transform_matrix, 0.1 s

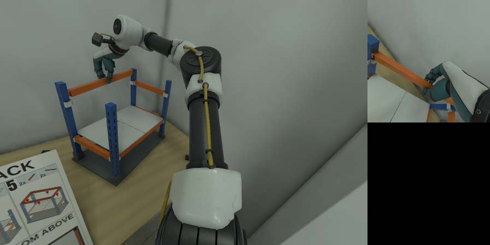R 529 -615 321, 2 -7 -100, 98 -18 3, 9, tips 15 35 124, 24 58 126, 5 59 125, -9 41 58, -20 38 54. Base. Head -76 29. Camera 114 -94 555, 10 -84 -53, -95 -24 20
matrix: 0.182 0.983 0.016 0.529 0.981 -0.180 -0.071 -0.615 -0.067 0.029 -0.997 0.321; gripper: 0.009; thumb: 0.015 0.035 0.124; index: 0.024 0.058 0.126; middle: 0.005 0.059 0.125; ring: -0.009 0.041 0.058; little: -0.020 0.038 0.054
base: 0.000 0.000 0.000
head: -1.334 0.513

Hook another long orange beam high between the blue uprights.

matrix: 0.191 0.981 0.027 0.529 0.982 -0.190 -0.013 -0.617 -0.008 0.029 -1.000 0.311; gripper: 0.000; thumb: 0.017 0.054 0.117; index: 0.022 0.049 0.122; middle: 0.006 0.051 0.121; ring: -0.010 0.041 0.058
